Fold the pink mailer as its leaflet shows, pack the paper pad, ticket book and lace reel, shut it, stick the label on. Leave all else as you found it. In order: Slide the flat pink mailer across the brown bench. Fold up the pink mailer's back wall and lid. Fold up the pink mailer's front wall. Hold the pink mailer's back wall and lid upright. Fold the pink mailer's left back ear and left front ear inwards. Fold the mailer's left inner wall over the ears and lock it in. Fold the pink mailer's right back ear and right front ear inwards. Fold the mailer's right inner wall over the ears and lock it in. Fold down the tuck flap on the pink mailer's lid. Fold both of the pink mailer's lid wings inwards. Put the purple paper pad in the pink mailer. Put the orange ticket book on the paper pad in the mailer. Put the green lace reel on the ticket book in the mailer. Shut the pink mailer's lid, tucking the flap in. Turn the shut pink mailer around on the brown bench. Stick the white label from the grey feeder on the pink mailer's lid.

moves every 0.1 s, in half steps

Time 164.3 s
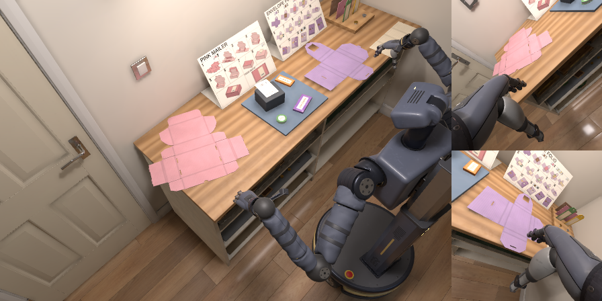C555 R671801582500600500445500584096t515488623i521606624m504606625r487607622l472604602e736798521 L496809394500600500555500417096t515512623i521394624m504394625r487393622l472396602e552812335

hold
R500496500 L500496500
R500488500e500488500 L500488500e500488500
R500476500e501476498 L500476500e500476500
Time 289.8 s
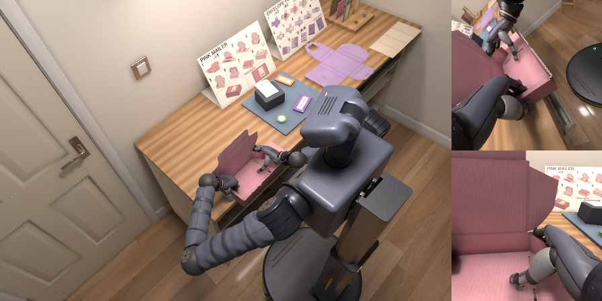C555 R502835465433574493461473588083t520498624i521596625m504596625r488597622l473597606e619795473 L472833422493599492432489427010t516452621i521427625m504425624r488427621l472412610e448774333

Rt474500497
hold
Rt473500496i501496501
Lt502480490
Rt472499495
hold
Rt471499495
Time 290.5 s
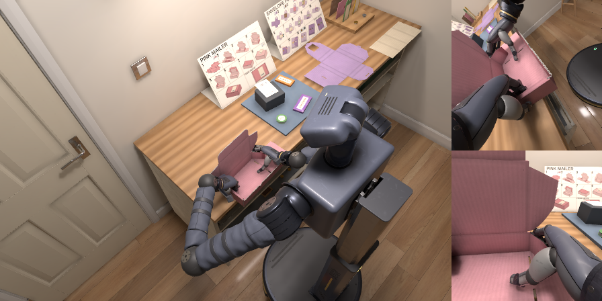C555 R502835465433574493462473588083t519498624i521596625m504596625r488597622l473597606e619795473 L472833422493599493432490427010t516452621i521427625m504425624r488427621l472412610e448774333

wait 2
L500516503
Rt471500495i502496501 L502520501
hold
Ri502496500 L500518500
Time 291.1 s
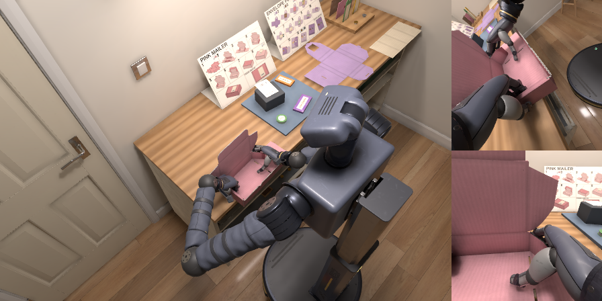C555 R502835465433574494462473589083t519498624i521597625m504596625r488597622l473597606e619795473 L472834422493600493432490427010t515452622i521428625m504426624r488427621l472412610e448775333

Lt504476487
hold
hold
hold
Ri501497501 L500520500
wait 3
Rt471500496
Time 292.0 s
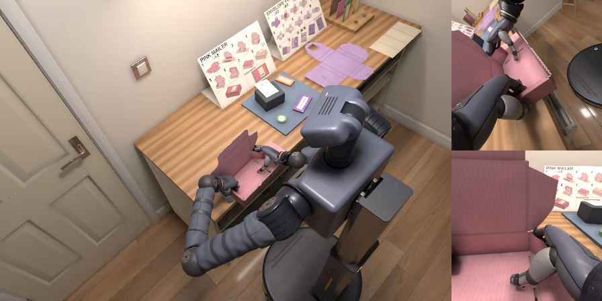C555 R502835465433574493462474589083t519499624i521596625m504596625r488597622l473597606e618795473 L472834422493600494432491427010t516451621i521427625m504425624r488426621l472412610e448775333

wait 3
Rt472499495i502497501
Rt473498495
hold
Rt473497495 L500520500
Ri501496501
hold
hold
Rt473497495
hold
hold
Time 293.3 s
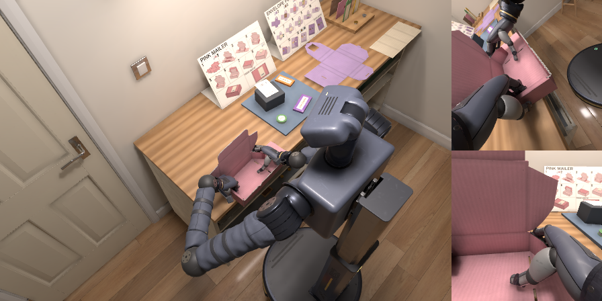C555 R502835465433574494462473589084t519498624i521597626m504596625r488597622l473597606e618795473 L472834422493600494432491427010t516451621i521427625m504425624r488426621l472412610e448775333

Rt472497495i501496501
Rt471498495
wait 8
Rt471497495
hold
Ri501495501
Rt472497494i501495500
Rt472496494
hold
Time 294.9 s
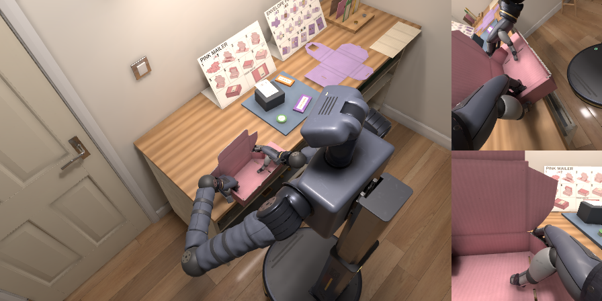C555 R502835465433574493462474589083t519498624i521595625m504596625r488597622l473597606e618795473 L472834422493600494432491427010t516451621i521427625m504425624r488426621l472412610e448775333

Rt471497495i501497501
Rt471497494i501498501 Lt503480489i500512498
L500522500t502484492i500509499m500499501
L500524500t502487494i500507499m500498501r500501500
Ri501497501 L500524500t501490495i499506499
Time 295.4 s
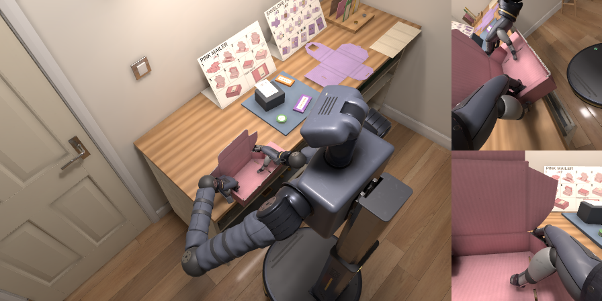C555 R502835465433574493462474589084t519498624i521596625m504596625r488597622l473597606e618795473 L472835422493600493432491427012t516452622i521426625m504424625r488426621l472412610e448775333

L500520500t501491496m500499500
Rt471498495 L500518500t501492497i500506499m500499500
Rt472498495i502497500 L500518500t501493497m500498500r500501500l500498499
Li500505500
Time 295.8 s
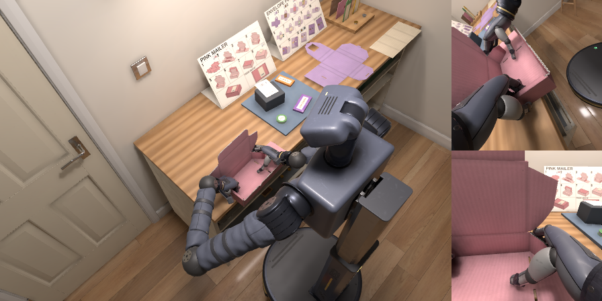C555 R502835465433574493462474589083t519498625i521595625m504596625r488597622l473597606e619795473 L472837423493600493432490427014t515453622i521426625m504422625r488426621l473412610e449776333

Rt473498495 Lt501493497i500504500
Rt472498495
hold
Ri501499501 Lt501490496i500507499m500501500
Rt471498494 L498506499t503481490i500513497m500504499r500503500l499498499
Rt471497494 Lt504475487i499516497m500506499r500504499
L500504500t504475487
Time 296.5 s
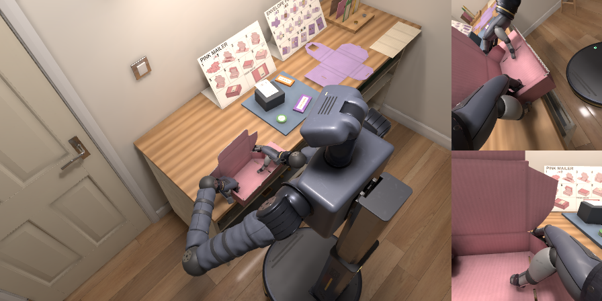C555 R502835465433574493462474589084t519498624i521597625m504596625r488597622l473597606e619795473 L472837422493599493432490427012t516452622i521425625m504424624r488425621l473414610e449776333

L500502500i499517497
Rt471499495 Lt504476486i500517496
Rt472499495i501497500
hold
Rt473499495i501497500
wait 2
Rt473499496
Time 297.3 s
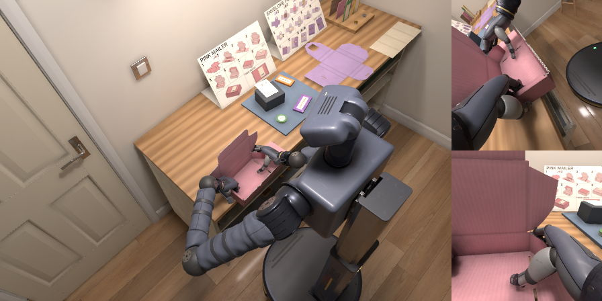C555 R502835465433574493462474589083t519498624i521596625m504596625r488597622l473597606e619795473 L472837422493599492432490427011t515451622i521425625m504424624r488425621l473415610e449776333

Rt474499496i501498501
hold
hold
L500502500503500495500
L498502499509500491500
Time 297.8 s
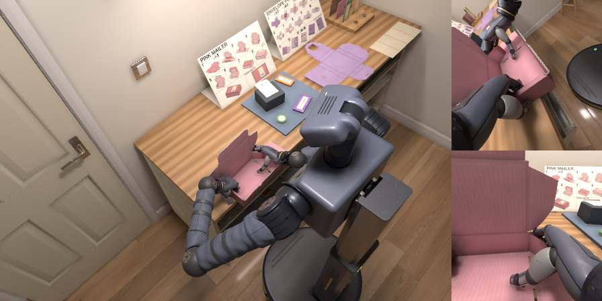C555 R502835465433574493462474588084t519498624i521596625m504596625r488597622l473597606e619795473 L472837422495600494432493427011t515451622i521425625m504424624r488425621l473415610e449776332

Rt473499496 L497502500511500491500
L497500500512500489500
L497500500512500489500
Rt472499495 L497498500512500489500
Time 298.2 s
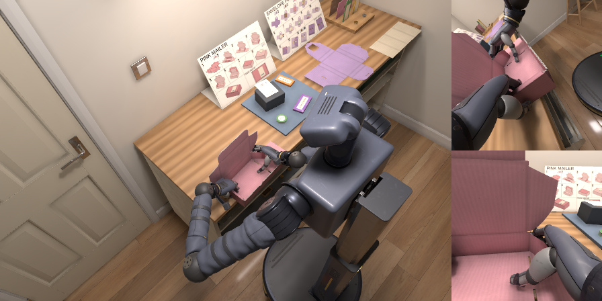C555 R502835465433574493461474588084t519498624i521596625m504596625r488597622l473597606e619795473 L472837422503600503432504427010t516450621i521425625m504424624r488425621l473414610e450775328

L499498502511500488500
Rt471500495 L498498503511500488500
L498496503507500493500
L498496503504500498500
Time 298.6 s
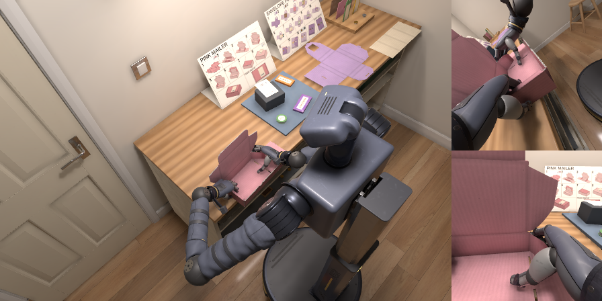C555 R502835465433574493462474589084t518498624i521596625m504596625r488597622l473597606e619795473 L472837422509599509432513428010t516450621i521426625m504425624r488425621l473413610e451776326

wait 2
L497496500
L494496498
L491498496t503476487i499519496m500505499l500499500
L487498494
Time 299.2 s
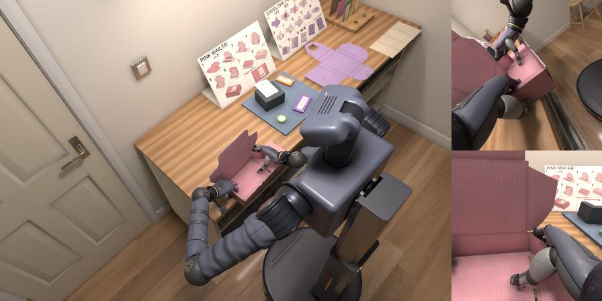C555 R502835465433574493462474589084t519498624i521596625m504596625r488597622l473597606e619795473 L472837422509599509431513428010t516449621i521425625m504424625r488425621l473413610e451775325

L486498492
Rt471501495 L485498490i499521494m500507498
Ri500497500
Lt502479488i499522494l500502501
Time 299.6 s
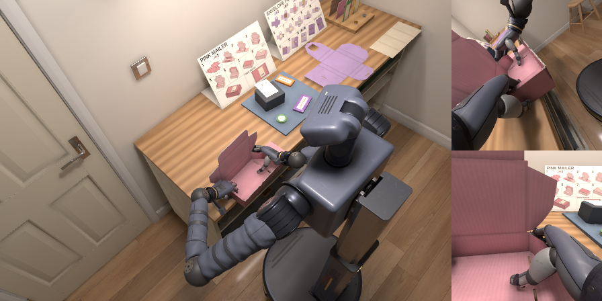C555 R502835465433574493462474589084t519497624i522596625m504596625r488597622l473597606e618795473 L472837421509599510431513429009t516448621i521424626m504423625r488424621l473411609e451775325

Rt471501496
hold
hold
Rt471501496i500499501
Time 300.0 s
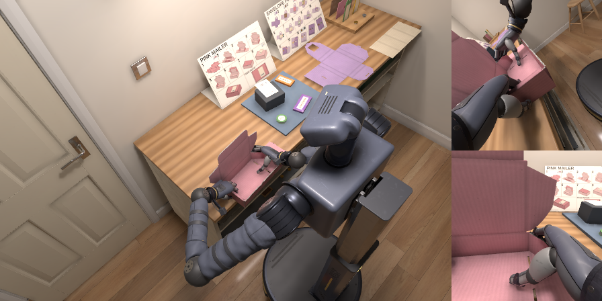C555 R502835465433574493462474588083t520498625i521595625m504596625r488597622l473597606e618795473 L472837421509599509431513429009t516448621i521424625m504424625r488424621l473413610e451775325

Rt471501496 L488498496
Rt472500496i499499501 L492500497
Rt470501495i499499500 L494500498
Rt470500495 L498500499
L500502500
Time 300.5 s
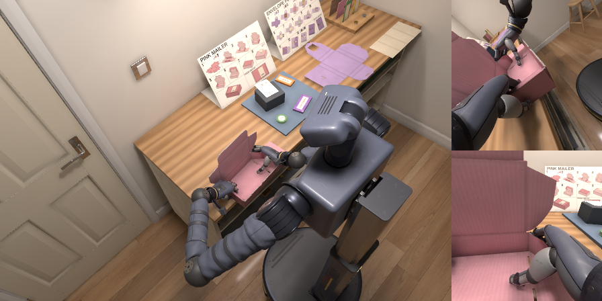C555 R502835465433574493462473588083t520498625i520596625m504596625r488597622l473597606e618795473 L472837421509599509431513428009t516449622i521425625m504424625r487425621l473413610e451775325

Rt470500495 L500502500
Ri501499500
hold
Rt471499495
R507526507509498497500
R504516508506490495500t470499494 L500500500495498504500
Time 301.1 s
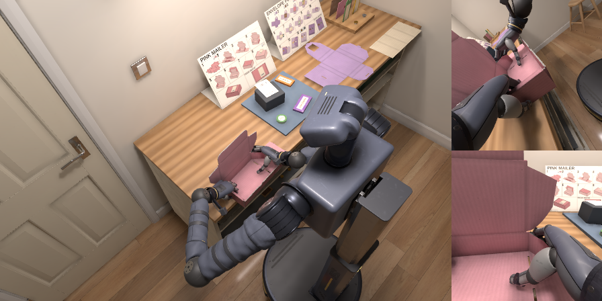C555 R502835464433574492460474588083t519498625i521596625m504596625r488597622l473597606e618795473 L472837421509599509432513428009t516449622i520425625m504424625r487425621l473413610e451775324

R499506509503480492500 L502500501490498508500
R498496510500476493500t472498495 L500500503488500511500
R496490509499472494500t476494495i502503501m500503500r500503500l500503499 L500502503488500511500t502477487i500521495m501506499r501505499l500497499
R502492514499468492500t483489494i502509500m500510500r500510500l499507496 L500502503488498511500e492494519
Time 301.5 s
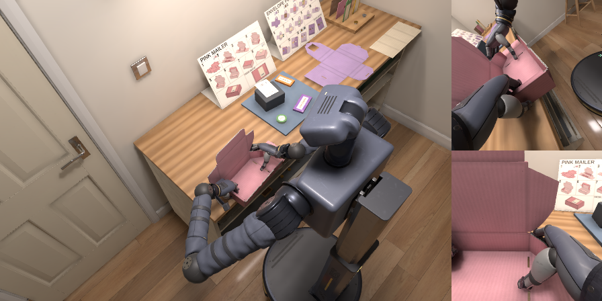C555 R501833465440576478445480581088t499495622i519599626m504598626r487599622l472599605e619789480 L472837421501600501431501427009t516450622i521425625m504425624r488427621l473414610e450775327

R508496520500462490500t491488494i503508499 L500504503488498511500
R511498527498462489500t501491497i503508497 L500506503488500511500
R515498530496462488500t503496500i502506498 L500504500488500511500
R515494530495462487500t516500504 L500504500490500508500t501475485m500503499r500502500
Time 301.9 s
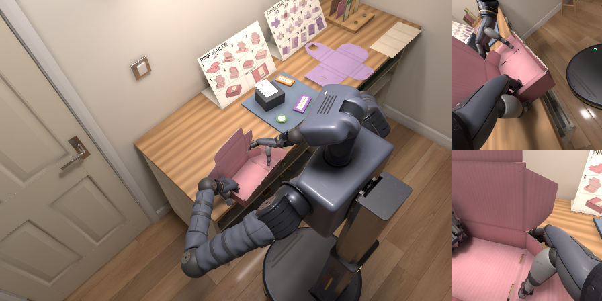C555 R504833470455580460424488563096t499485619i522609623m504606626r487607622l472601604e618775492 L472836421494600493432491427010t516451623i521426625m504426624r488427621l473414610e448774331

R519492535496468485500t517503504i500501500e473398564
R539482549502484480500i499497501
R562470555507500476500t506501501 L500506497
R574450527513514482500i499498501
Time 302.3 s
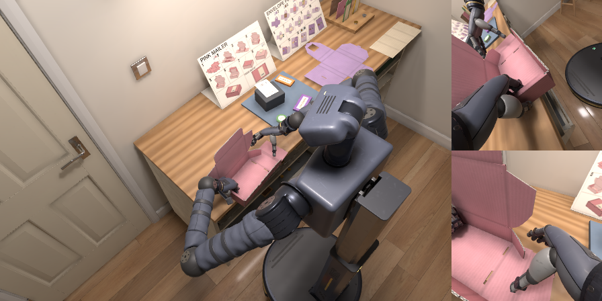C555 R514828480470586459418499557096t515487623i522607624m504606626r487607622l472601604e618754503 L472836421494599492432490427010t516451623i521426625m504426624r488427621l473413610e448774332

R570434490516520491500
R542434451512520496500e542492488 L502506504499502502500
R509444424505518493500e492508501 L504506512499504502500
R480462406498512489500e440528512 L503506519499506502500t501473484i500519495m500503500r500502500
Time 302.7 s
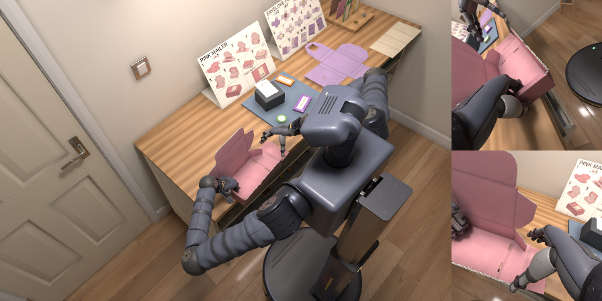C555 R522815468470590469427498568096t515487623i521606624m504606626r487607622l472601604e626751501 L472836423493599492431490428010t516451623i521426625m504426624r488427621l473413610e448775333

R464476402492508487500e406538515 L503506524497508500500
R458480400490506486500e382540512 L503506524497508500500
R463480406490506486500 L504506522500506500500
R476488440494504491500 L504506515499504502500
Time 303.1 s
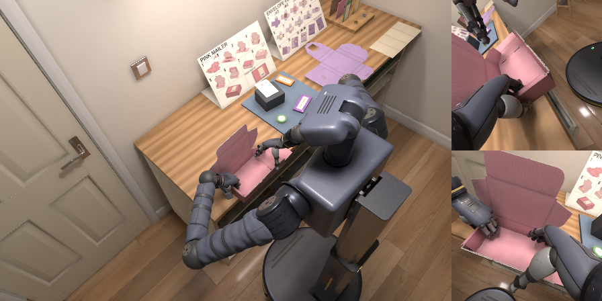C555 R514811448477591465430510571096t515487623i521606624m504606626r487607622l472601604e604759503 L473836427493599493428490432010t516451623i522427625m504426624r488427621l473413610e448776338

R490496479 L503506509499504502500
L503506507
hold
hold
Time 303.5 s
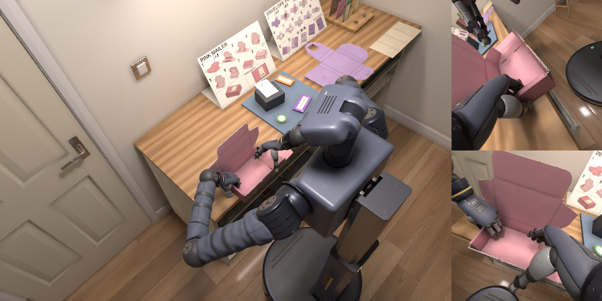C555 R514811447477591465431510571096t515487623i521606624m504606626r487607622l472601604e600761503 L473836429492599493427489433010t516451623i522427625m504426624r488427621l473413610e448777340

hold
R478506462491504509500
R459512425483508517500
R449514408480508522500e447574461
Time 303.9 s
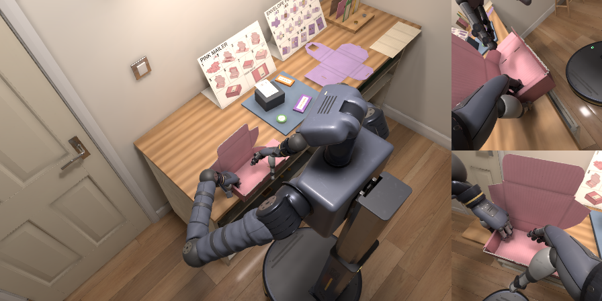C555 R508812436469586459432511573096t515487623i521606624m504606626r487607622l472601604e595767500 L473836429492599493427490433010t516451623i522426625m504426624r488427621l473413610e448777340

R449514413478508524500e454572454
R450520421477508526500e471570451
R453526431476506527500e487566449 Lt501472483i499518496m500502500r500503500
R464532450481504521500
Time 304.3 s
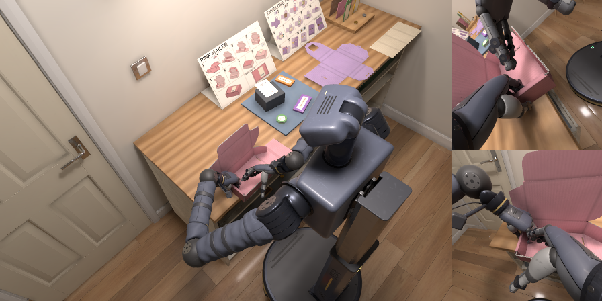C555 R497816420452570448434511574096t515487623i521606624m504606626r487607622l472601604e588782489 L473836429492599493427490433010t516451623i521426625m504426624r488427621l473413610e448777340

R476538468489502512500
R483526483495500507500
R490510490498500503500
R492502494
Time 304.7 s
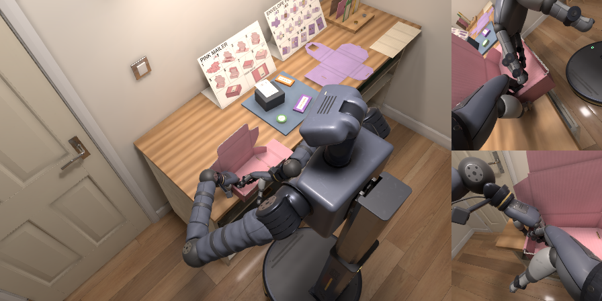C555 R494820416449566445434510574096t515487623i521606624m504606626r487607622l472601604e588788484 L473836429492599493427490433010t516451623i521426625m504426624r488427622l473413610e448777340

R493502495
R497502498
hold
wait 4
R500498500
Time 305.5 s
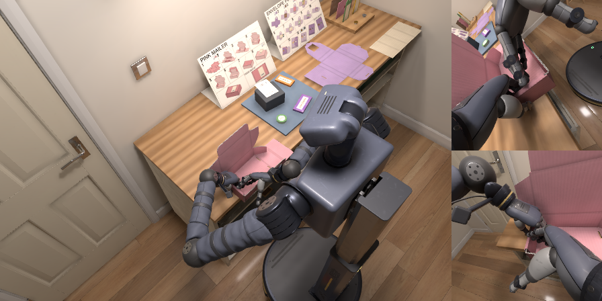C555 R493821415449566445434510574096t515487623i521606624m504606626r487607622l472601604e587789483 L473836429492599493427490433010t516451623i521426625m504426624r488427622l473413610e448777340

hold
hold
hold
R499506502 Lt501476486i500515497m500501500
R500512500 Lt500480489i500512498m500500501r500502500l499498499
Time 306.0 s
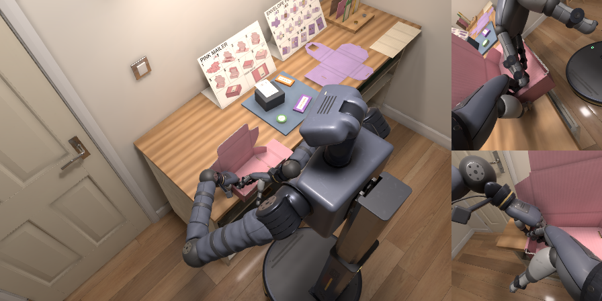C555 R493821415449566445434510574096t515487623i521606624m504606626r487607622l472601604e587789483 L473836429492599493427490433010t516451623i521426625m504425624r488427622l473413610e448777340

R500516500 Lt500482491i500511498m500499501
R500516500e500500500 Lt499484492i500510498
R500520500 Lt499485493i500509499r500502500
R498528499i498499500 Lt499486494i500508499m500499500l500496499
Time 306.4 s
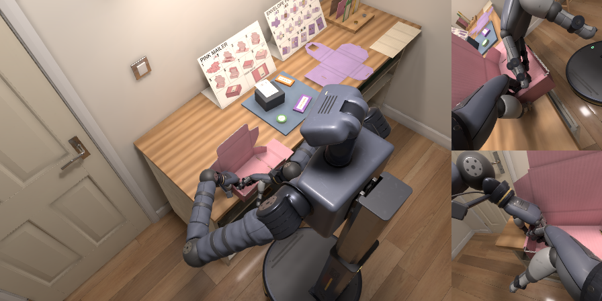C555 R493823415448566446434509575096t515487623i525607624m504606626r487607622l472601604e587789483 L473836429492599493427489433012t515452623i521426625m504424625r488427622l473414610e448777340

R498536499 Lt500487494r500501500
R497540500i495498501 Lt500487494m500500499
R498536503l500502499 L500506500498500499500t500487494i500507499
Ri490497501l500502499 Lt500487494
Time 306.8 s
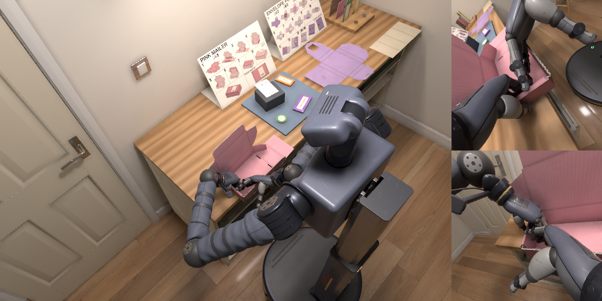C555 R493825415446565447433505574096t515487623i531607624m504606626r487607622l472602604e589791481 L473836428492599493427489432013t514453623i521426625m504424624r488427622l473410609e448777340

R496530502i487497501l499503498 Lt501487494
Ri486496501l499503498
Ri485496501l499503498 Lt502484493i500508499m500501500
Ri483495501l499504498 Lt504474486i500514497m500504499r500503500
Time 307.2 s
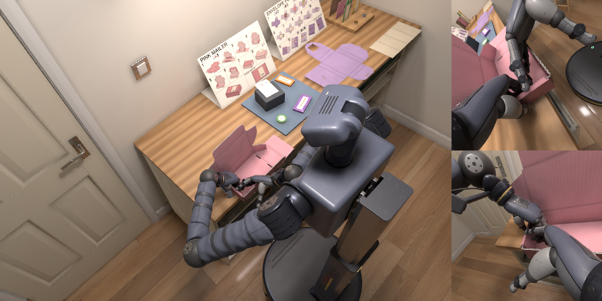C555 R493825415445565447433504575096t515487623i531607624m504606626r487607622l472603603e589791481 L473836428492599493427489432013t514453623i521426625m504425624r488427622l473410609e448777340

Ri482495501 Lt505469482i499517497m500506499l500501500
Ri482494501l499503498 Lt505469481i499517496m500505499r500504499
Ri481493501 Lt505469481m500504499
Ri481493501 Ll500502500
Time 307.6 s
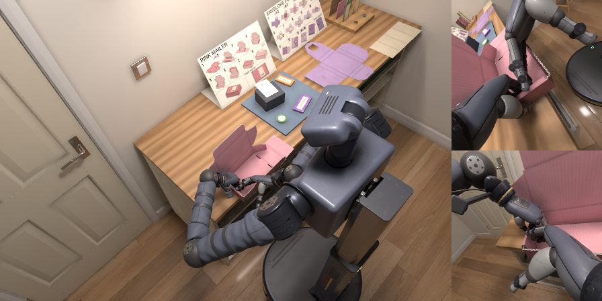C555 R493825414445564447433504574096t515487623i528607624m504606626r487607622l471607601e589791481 L473837428492599493427489432011t514452623i520427625m504426624r487427622l473412609e448777340

R499532504i481492501l501499501
Ri481492501l501498501
Ri480491501 Ll500502500
Rl500499501
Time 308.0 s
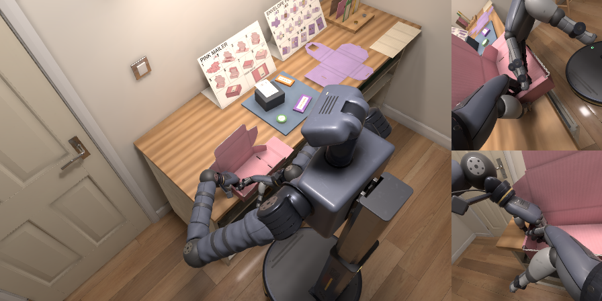C555 R493827415445566448434505575096t515488623i517605624m504606625r488607622l472605602e590791481 L473837428492599493427489432011t514452623i520426625m504426624r487427622l473415609e448777340

Ri480490501
Ri499500500l500501500
Ri505503500m502501500l500499500 Lt506470482l500501500
Ri506504500 L502504501
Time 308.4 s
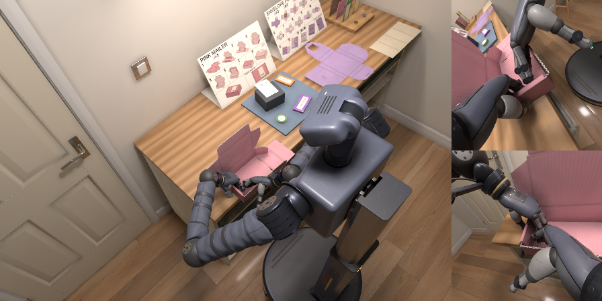C555 R493829415448567446434510575096t515487623i513603624m502607626r487607622l472603603e589791481 L473837428492599492427489433010t514451622i521426625m504425624r487426622l473416609e448777340

Ri505503500m502500500
R498498499i506503500
R507494507501498498500i506503500l499502499 Ll500501500
R516488516501498498500i507503500l499503499
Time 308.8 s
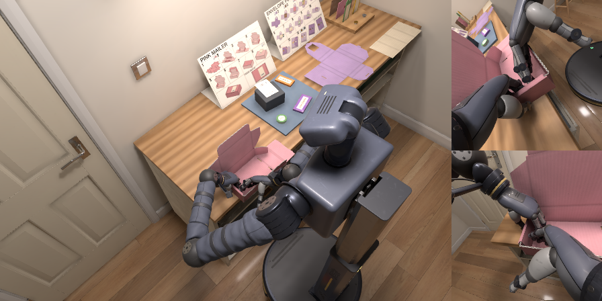C555 R494828416450568446434510575096t515487623i519606624m503607625r487607622l473602604e589790482 L473837428493599492427489433010t514451622i521426625m504425624r487426622l472417609e448777340

R512472514i507501500l499504498e504480522
R505458506i503500500
R500450500i500499500
R498454499i498499500 Li500519496l500501500
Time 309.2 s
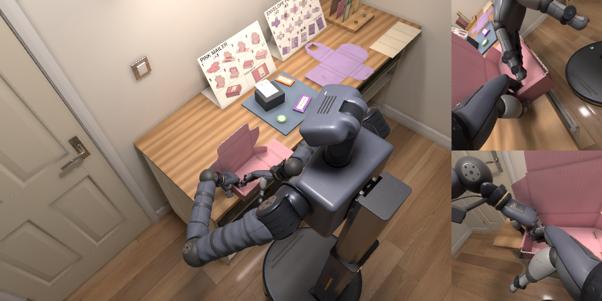C555 R495819417450567446434510574096t515487623i522606624m504607625r487607622l472605602e589787485 L473837429493599492427489433010t515450622i521425625m504425624r487426622l472417609e448777340

R495472497
R493494495
R493506495
R497510498
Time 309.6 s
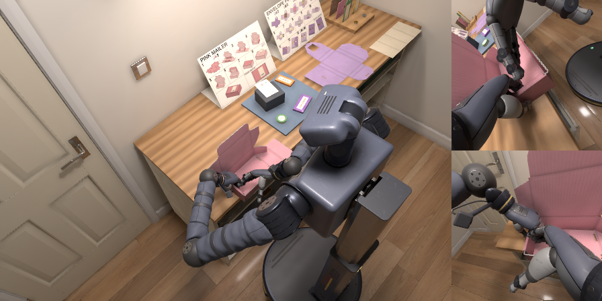C555 R494818416450568446434511574096t515487623i521605624m504607625r487607622l472605602e587787485 L473837429493599492427489433010t515450622i521425625m504425624r487426622l472418609e448777340

R500512497
R500510497e496500499
R498506499
hold
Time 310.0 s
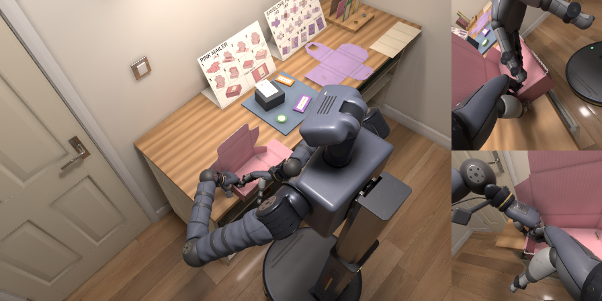C555 R494820416450567446434511574096t515487623i521605624m504607625r487607622l472605602e587787485 L473837429493599492427490433010t515450622i521425625m504425624r487426622l472418609e448777340

hold
hold
R497504498 L500508500
R493510493 L500510500
R495518494 L500514500
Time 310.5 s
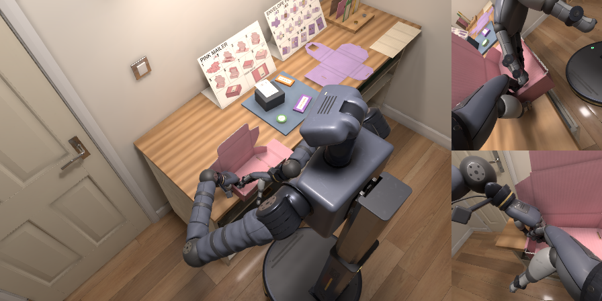C555 R493821415450567446434510574096t515487623i521605624m504607625r487607622l472605602e586788484 L473837429493599493427490433010t515450622i521425625m504425624r487426622l472418609e448777340

R497522498 L498516499
R499524502
R497530500500500497500
R496534499 Lt506471482l500501500
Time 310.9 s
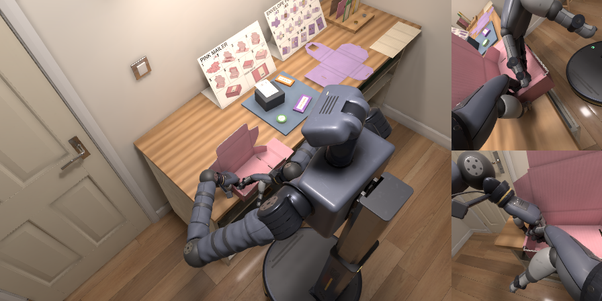C555 R494824415448567447434508575096t515487623i526606624m504607625r487607622l472605602e587790482 L473837429492599493427490432010t515451622i521426625m504425624r487427622l472418609e449777340

R494540498
R493546500i492499500e495502497 L500516500
R493548503i489498500l500499500 Lt507470481m500504500l500501500
R494544501i486497501
